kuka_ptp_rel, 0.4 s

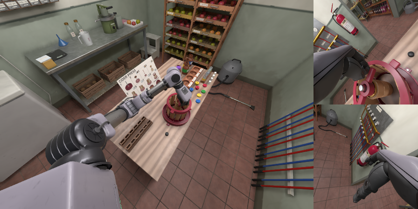R joints 32 93 125 89 -85 35, 423 -451 501, 0 0 -100, 100 0 0, 96, tips 15 -12 123, 26 105 124, 5 106 125, -16 106 122, -40 102 103. L joints 26 38 99 72 -99 -57, 523 380 209, 13 4 -99, -29 96 0, 0, tips 14 -48 121, 21 -52 126, 5 -49 125, -12 -43 55, -28 -41 50. Torso joints 785. Base. Head 65 54. Camera 190 66 789, 24 53 -81, 91 -42 0

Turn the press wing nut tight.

R: PTP_REL {A1 0.17, A2 -0.29, A3 0.03, A4 -0.13, A5 -0.30, A6 0.02}
L: PTP_REL {A1 -2.73, A2 3.51, A3 2.14, A4 3.21, A5 2.28, A6 0.71}
L: SET_thumb({thumb_x 1.5, thumb_y -4.6, thumb_z -4.1})
L: SET_index({index_x -1.0, index_y 3.2, index_z -2.0})
L: SET_middle({middle_x 0.0, middle_y 3.1, middle_z -2.4})
L: SET_ring({ring_x -0.1, ring_y 0.0, ring_z 1.3})
